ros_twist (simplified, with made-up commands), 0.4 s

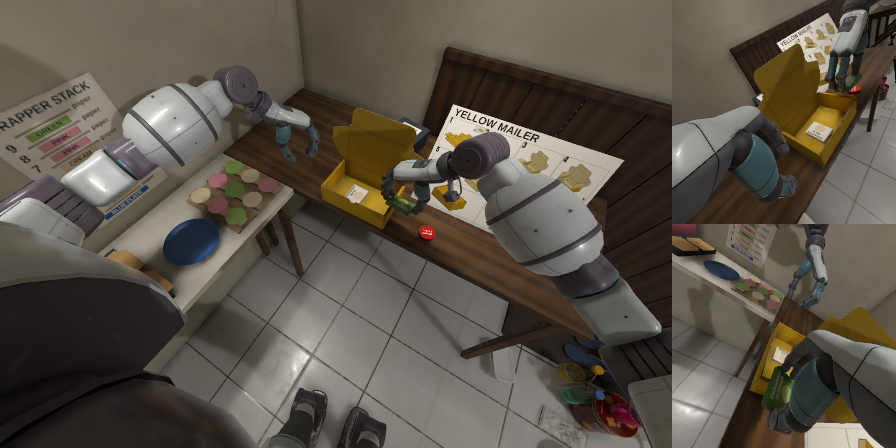R 615 5 921, 0 1 -100, 33 94 1, 67, tips 21 13 153, 30 103 155, 6 98 154. L 660 331 954, -12 -13 -98, -74 67 0, 38, tips 22 -29 153, 30 -87 154, 6 -87 154. Base. Camera 113 23 1521, 51 18 -84, 34 -94 0

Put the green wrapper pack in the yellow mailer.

right_twist: {linear: {x: 0.060, y: 0.222, z: -0.016}, angular: {x: 0.02, y: 0.01, z: 0.23}}
right_gripper: {position: 0.053}
right_thumb: {thumb_x: 0.000, thumb_y: 0.000, thumb_z: 0.000}
right_index: {index_x: 0.000, index_y: 0.000, index_z: 0.000}
right_middle: {middle_x: 0.000, middle_y: 0.000, middle_z: 0.000}
left_twist: {linear: {x: 0.000, y: 0.000, z: 0.000}, angular: {x: 0.00, y: 0.00, z: 0.00}}
left_gripper: {position: 0.038}
left_thumb: {thumb_x: 0.000, thumb_y: 0.000, thumb_z: 0.000}
left_index: {index_x: 0.000, index_y: 0.000, index_z: 0.000}
left_middle: {middle_x: 0.000, middle_y: 0.000, middle_z: 0.000}
cmd_vel: {linear: {x: 0.000, y: 0.000}, angular: {z: 0.000}}
